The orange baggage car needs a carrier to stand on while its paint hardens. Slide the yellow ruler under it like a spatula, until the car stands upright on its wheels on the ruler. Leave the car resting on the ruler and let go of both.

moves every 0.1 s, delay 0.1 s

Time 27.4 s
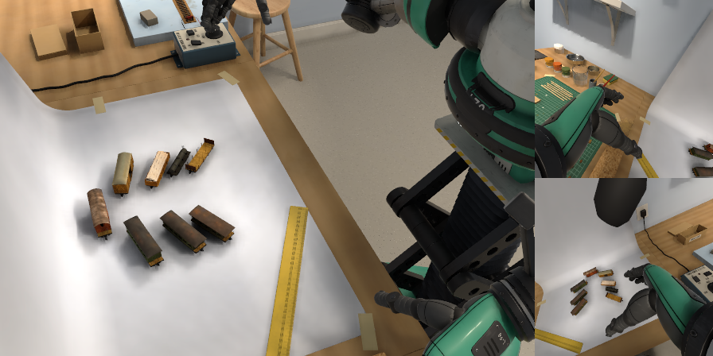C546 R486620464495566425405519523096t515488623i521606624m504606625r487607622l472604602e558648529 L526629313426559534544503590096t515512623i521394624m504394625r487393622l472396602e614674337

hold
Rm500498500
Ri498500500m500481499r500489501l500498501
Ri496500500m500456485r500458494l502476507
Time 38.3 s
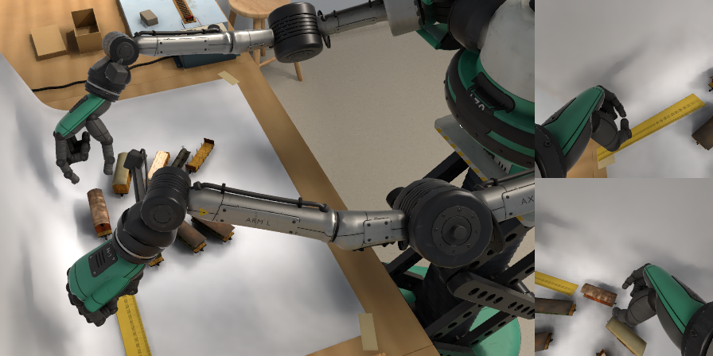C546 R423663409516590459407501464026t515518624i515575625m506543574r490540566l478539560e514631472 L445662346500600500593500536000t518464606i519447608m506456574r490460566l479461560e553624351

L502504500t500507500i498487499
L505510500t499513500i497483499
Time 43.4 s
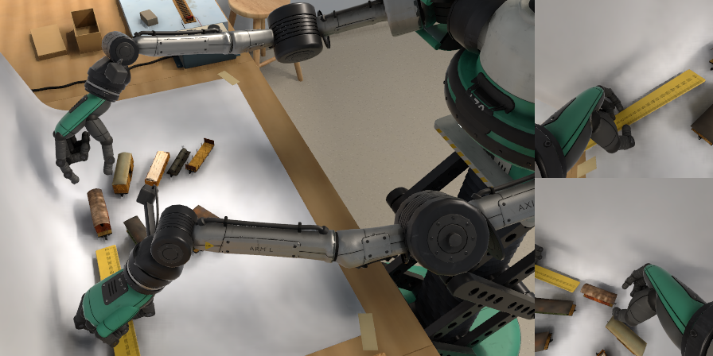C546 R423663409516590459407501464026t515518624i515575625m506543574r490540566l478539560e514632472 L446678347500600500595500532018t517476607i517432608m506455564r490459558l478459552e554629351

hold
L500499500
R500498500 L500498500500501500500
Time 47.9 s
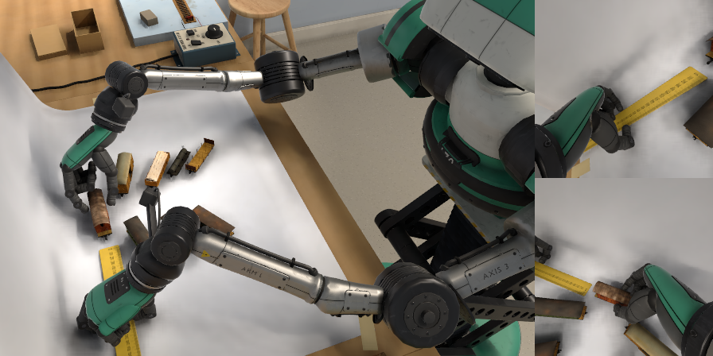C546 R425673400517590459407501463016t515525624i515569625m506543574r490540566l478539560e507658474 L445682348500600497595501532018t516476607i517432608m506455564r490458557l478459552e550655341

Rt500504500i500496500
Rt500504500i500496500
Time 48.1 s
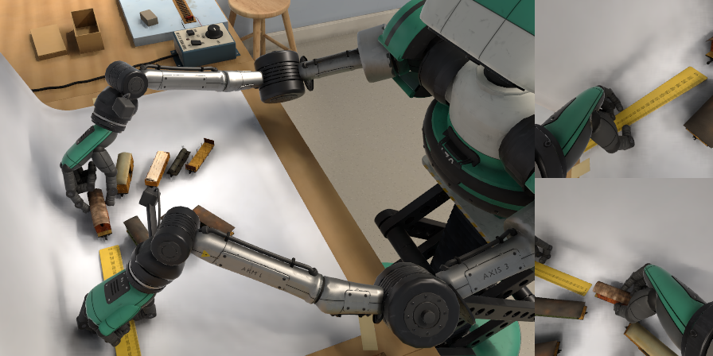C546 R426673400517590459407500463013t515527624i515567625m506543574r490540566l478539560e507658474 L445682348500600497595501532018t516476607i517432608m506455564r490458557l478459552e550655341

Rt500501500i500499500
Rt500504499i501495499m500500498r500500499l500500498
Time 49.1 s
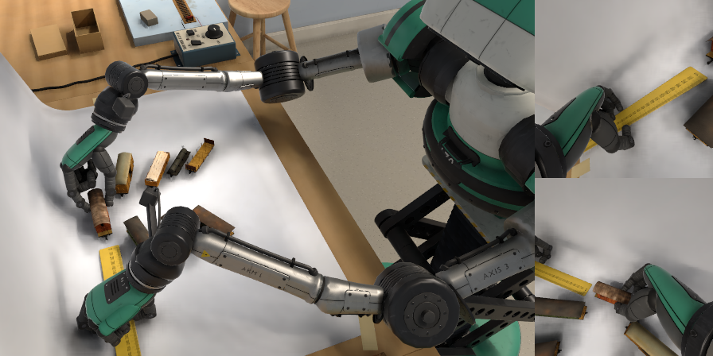C546 R426673400517590459407501463010t515529624i515565625m507544568r491541561l479540555e507658474 L445682348500600497595501532018t516476607i517432608m506455564r490458557l478459552e550655341

R498500504491500497500m500500499r499501499l500501499 L500501503
R498501506487500495500 L499500506
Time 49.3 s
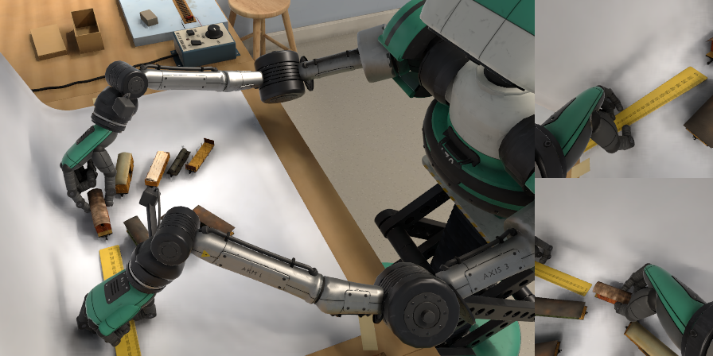C546 R426673400517589458407500463010t515529624i515565625m507544567r491541560l479540555e507658474 L445682348500600497595501532018t516476607i517432608m506455564r490458557l478459552e550655341

R498501506486500495500 L496500511
R498500505489500496500 L494500517
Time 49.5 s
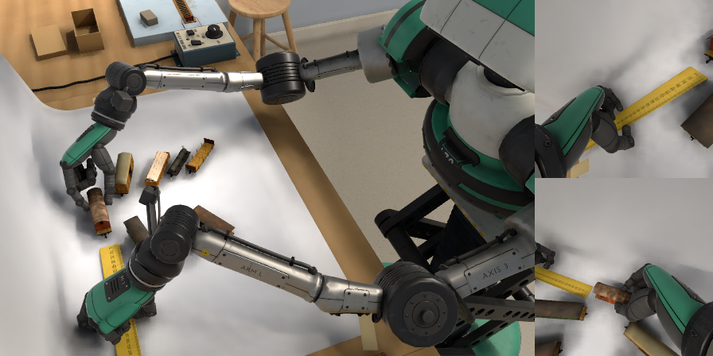C546 R425673401520585450407500463010t515529624i515565625m507544567r490542559l479541554e507660475 L445682349501600497595500532018t516476607i517432608m506455564r490458557l478459552e549655341

L491501523
R500500500500500500500 L490501525
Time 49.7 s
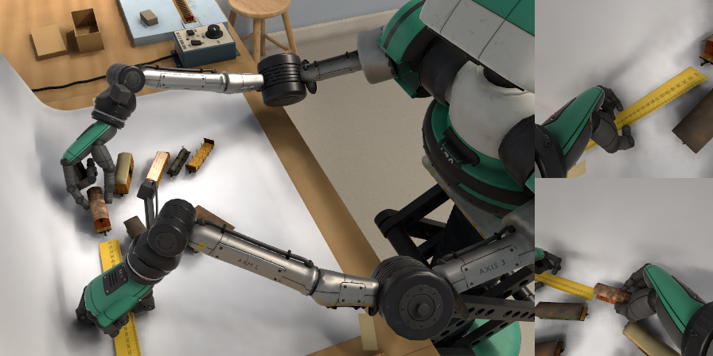C546 R425673402523579444407500463010t515529624i515565625m507544566r490542559l478541554e508661476 L444682353501600497595500532018t516476607i517432608m506455564r490458557l478459552e548654344

R501500497506500502500 L491501525e492486516
R501499496510500504500 L492501520e494486512
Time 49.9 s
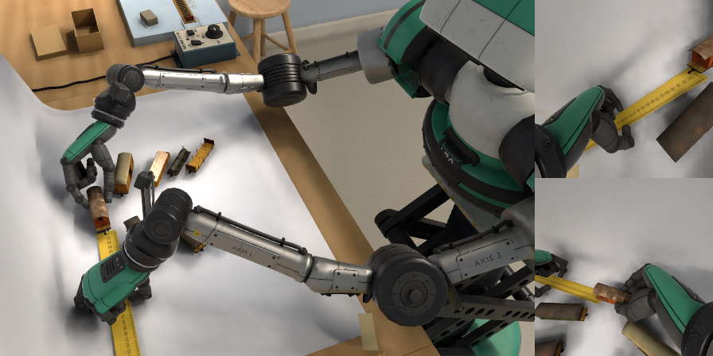C546 R425672402523579443407500463010t515529624i515565625m507544566r490542559l478541554e508661476 L442682358501600497595500532018t516476607i517432608m506455564r490458557l478459552e546652348

R502498495512500505500 L494501515e495488510
R502498495511500504500 L496501511e496492508
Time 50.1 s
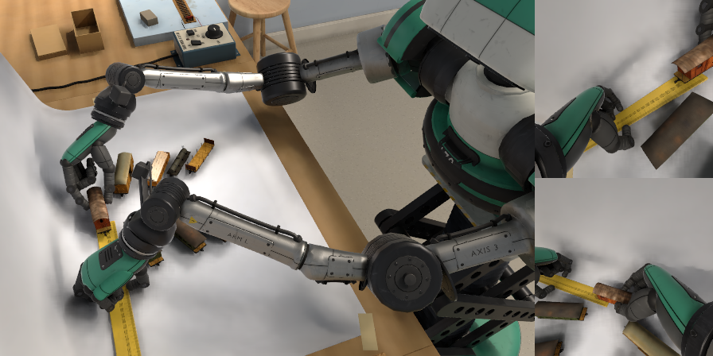C546 R425672402521583448407500463010t515529624i515565625m507544566r490542559l478541554e507660475 L440682362501600497595500532018t516476607i517432607m506455564r490458557l478459552e545649350

R502497494508500503500 L496501510e497493507
R502498494505500502500 L496501508e497493507
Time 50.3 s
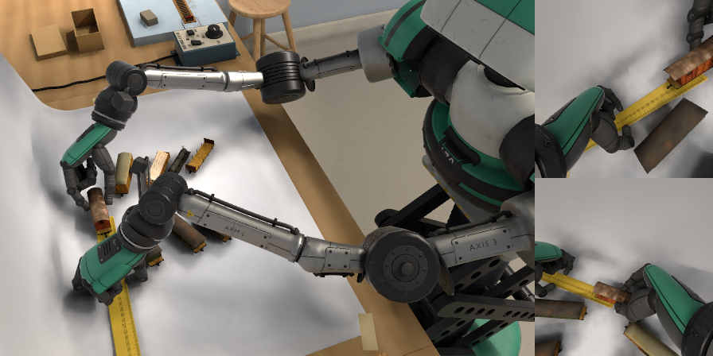C546 R425672401518588455407500463010t515529624i515565625m507544566r490542559l478541554e507658474 L439682365501600497595500532018t516476607i517432607m506455564r490458557l478459552e544647352

R502498494 L497501508e497493507
R502500494 L497501508e498493507
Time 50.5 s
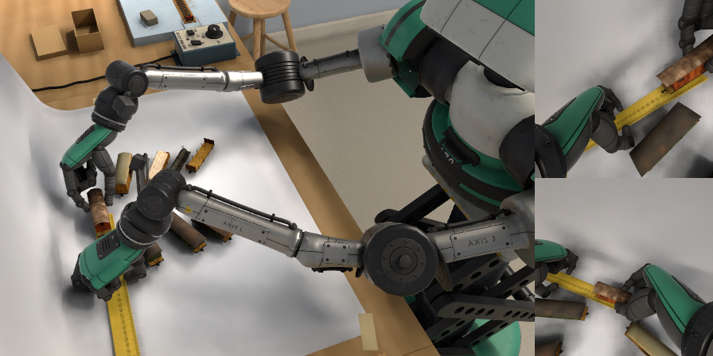C546 R426672400516590459407500463010t515529624i515565625m507544566r490542559l478541554e507658473 L439682366501600497595500532018t516476607i517432607m506455564r490458557l478459552e544646353

R503501493 L497501507e498493507
R502501494 L498501506e498494506
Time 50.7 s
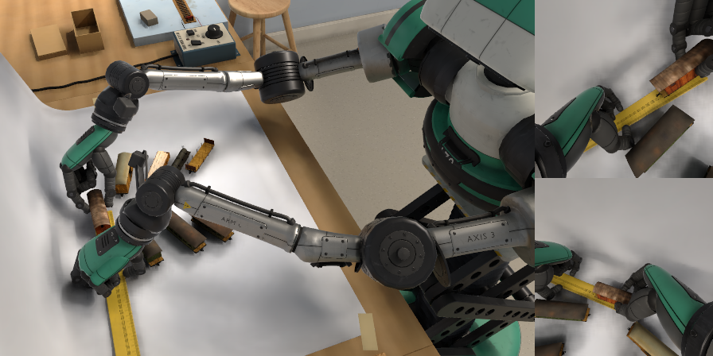C546 R426672399516590459407500463010t515529624i515565625m507544566r490542559l478541554e507658473 L438682368501600496595500532018t516476607i517432607m506455564r490458557l478459552e543644355

R501501496 L499501504e498495503
hold
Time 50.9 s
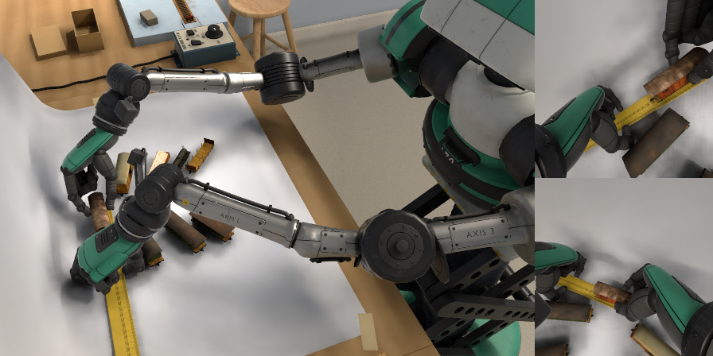C546 R427672397516590459407500463010t515529624i515565625m507544566r490542559l478541554e507658472 L438682369501600496595501532018t516476607i517432607m506455564r490458557l478459552e543643356

hold
hold
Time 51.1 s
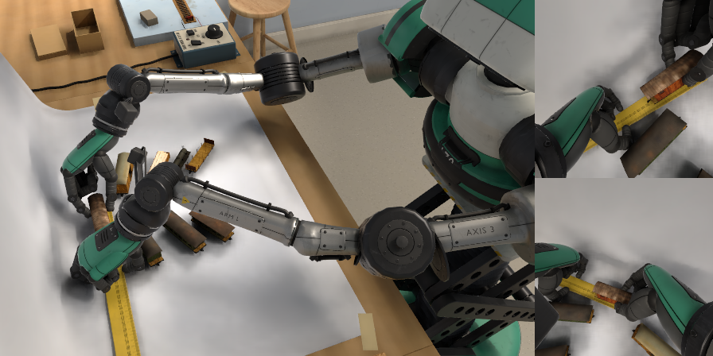C546 R427672397516590459407500463010t515529624i515565625m507544566r490542559l478541554e507658472 L437682369501600496595501532018t516476607i517432607m506455564r490458557l478459552e543643356

hold
R500501500
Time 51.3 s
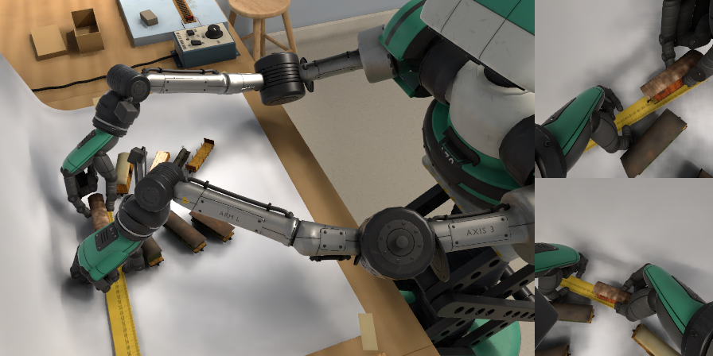C546 R427672397516590459407500463010t515529624i515565625m507544566r490542559l478541554e507658472 L437682369501600496595501532018t516476607i517432607m506455564r490458557l478459552e543643356

hold
hold
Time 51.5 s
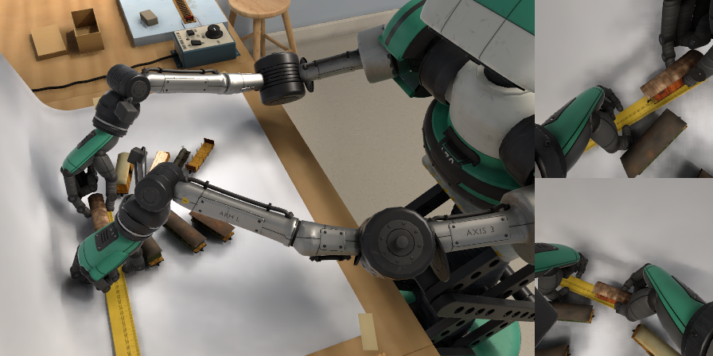C546 R427672397516590459407500463010t515529624i515565625m507544566r490542559l478541554e507658472 L437682369501600496595501532018t516476607i517432607m506455564r490458557l478459552e543643356

Rt501505499
Rt500502500i500498500 Lt500498499i500502499
